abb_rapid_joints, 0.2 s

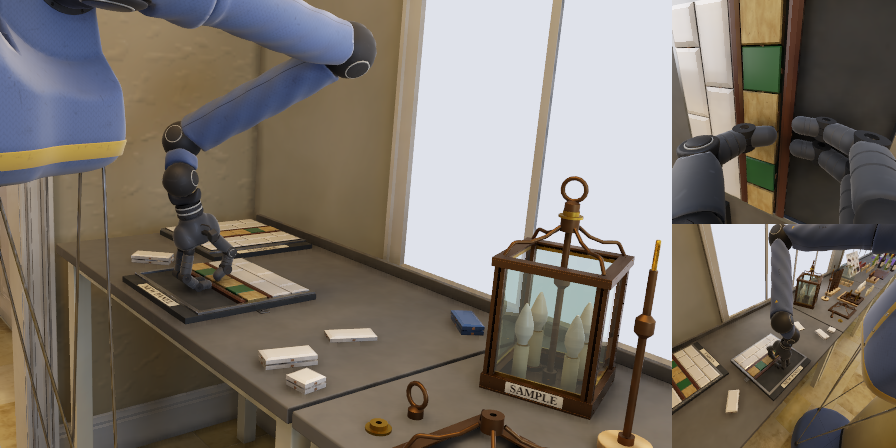R joints 82 14 -130 122 -71 -43 40, 507 -71 25, 30 -11 -95, -90 31 -32, 15, tips 0 -20 159, 15 18 160, -15 18 160. Torso joints 856. Base. Camera -726 -1179 553, 83 52 -22, 54 -84 6
MoveAbsJ [82.1,13.6,-129.9,122.5,-70.6,-43.2,40.3], vmax, fine, tool0;
g_MoveTo 15.5;
Set_thumb [0.0,-19.9,158.9];
Set_index [15.2,18.2,159.8];
Set_middle [-15.2,18.0,159.9];
Set_torso [855.5];
Set_base [0.0,0.0,0.0];

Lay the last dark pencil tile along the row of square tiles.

MoveAbsJ [82.1,13.7,-130.0,122.2,-70.6,-43.5,40.0], vmax, fine, tool0;
g_MoveTo 15.2;
Set_thumb [0.0,-19.8,158.9];
Set_index [15.2,17.6,160.0];
